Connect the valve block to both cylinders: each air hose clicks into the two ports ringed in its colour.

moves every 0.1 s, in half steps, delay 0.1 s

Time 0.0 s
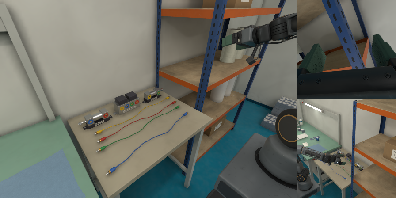C533 R597540427456544578410476463094e613498306

hold
B501500505
B503500516
B505500534
R498500501 B508500550
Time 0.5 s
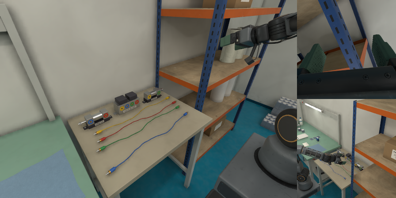C533 R593540427454544577411476460094e612498306

R497500499 B510501562
B511501569
B512501572
B512501572
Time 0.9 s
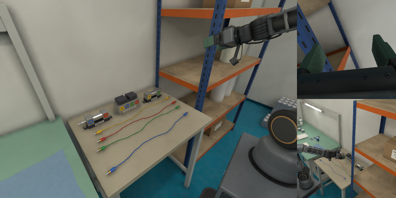C533 R570540423441544568420476445094e611499307

R498500501 B511501566
B509501556
B507500542
B505500527
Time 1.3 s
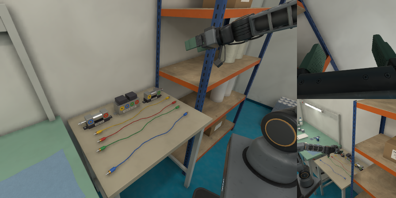C533 R547540414429544556431476432094e608499308

R503500501 B504500511
B511500502
B525500498
B540500498
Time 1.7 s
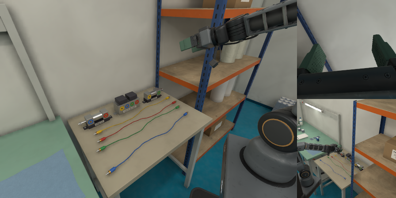C533 R542540413427544553434476429094e606499309

B550500499
B553500499
B548500500
B536500500
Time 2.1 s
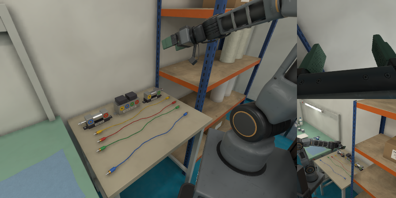C533 R523540423428544553433476429094e589499317

R504498499 B518500500
hold
R506498498
hold
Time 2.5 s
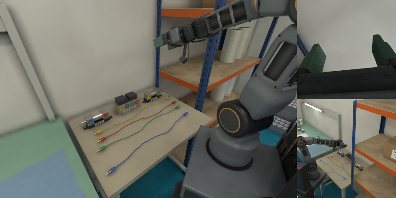C533 R517540426428544553433476429094e581498322

hold
hold
hold
hold
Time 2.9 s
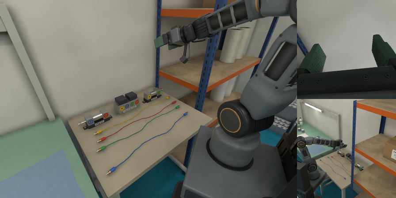C533 R517540426428544553433476429094e581498322

hold
R500506500e500506500
R500520500e500520500
R500538500e500536500
R500550500e501544502
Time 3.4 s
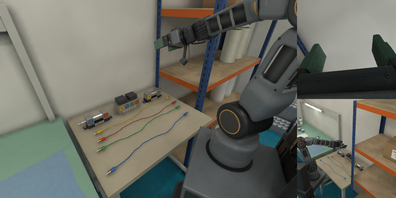C533 R517543426428544553433476429094e581500322

R500554500e499544503
R500548500e501542502
R500542500e500542500
R500540500e500542500
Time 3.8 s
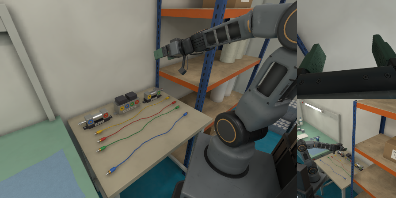C533 R517554426428544553433476429094e581509322

R500532500e501544497
R500518500e501532497
R500504500
hold
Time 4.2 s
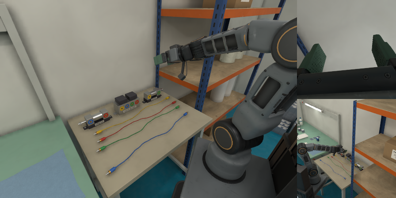C533 R517559426428544553433476429094e581517322

hold
hold
R502512506507496487460
R502520512513492473460
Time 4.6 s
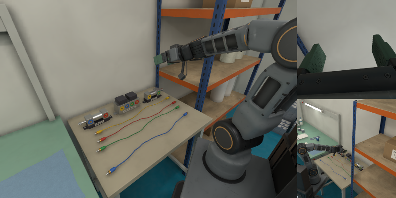C533 R517559426428544553433477429094e581517322

R503524516515488466460
R503524516517488467500
R503526516515488468500
R502526514513488467460
